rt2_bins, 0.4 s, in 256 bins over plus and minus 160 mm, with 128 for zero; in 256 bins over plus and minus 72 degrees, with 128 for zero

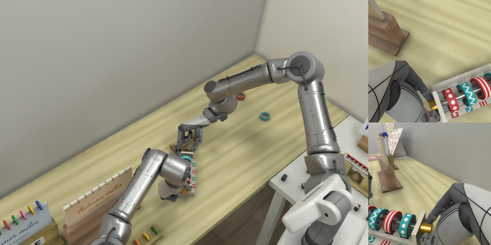R 596 -251 53, -22 54 -82, 87 49 9, 8, tips 16 33 134, 17 65 135, 7 49 68, -11 46 60. L 507 -100 54, -31 -60 -74, -65 -44 63, 8, tips 16 -34 134, 17 -68 135, 7 -47 75, -11 -44 67. Base. Camera 68 688 1321, 35 -60 -72, -82 -56 7

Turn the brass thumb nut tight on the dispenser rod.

0 128 128 128 128 128 128 255 128 128 128 128 128 128 128 128 128 128 128 128 127 128 128 135 117 128 255 127 132 131 127 125 130 128 128 126 128 127 126 128 128 128
